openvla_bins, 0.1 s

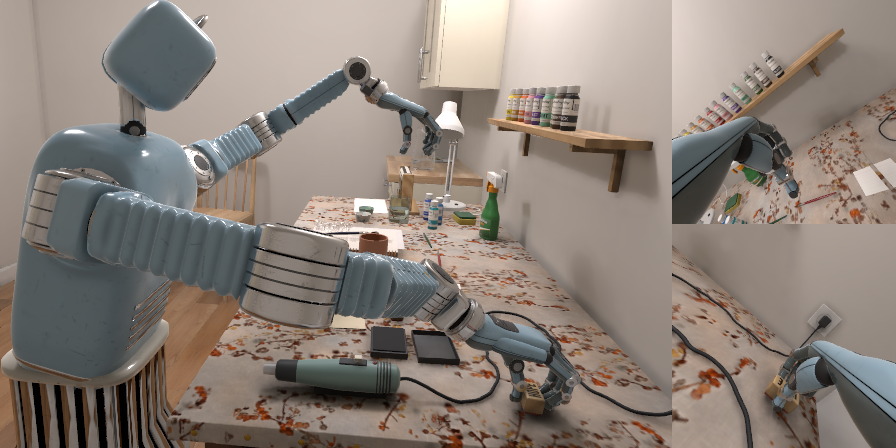R 297 261 786, 5 97 24, 100 -5 0, 24, tips 17 71 126, 25 112 128, 7 111 127, -11 109 123, -28 109 106. L 203 -192 1297, -4 97 26, -99 -1 -10, 46, tips 16 -58 128, 25 -121 127, 7 -120 127, -11 -121 122, -27 -124 106. Camera 460, 4 -97 -25

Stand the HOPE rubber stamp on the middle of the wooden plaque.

127 115 129 128 124 126 22 128 128 128 128 128 128 128 128 128 128 128 128 128 128 128 128 128 128 128 128 128 110 128 128 128 128 128 128 128 128 128 128 128 128 128 128 128
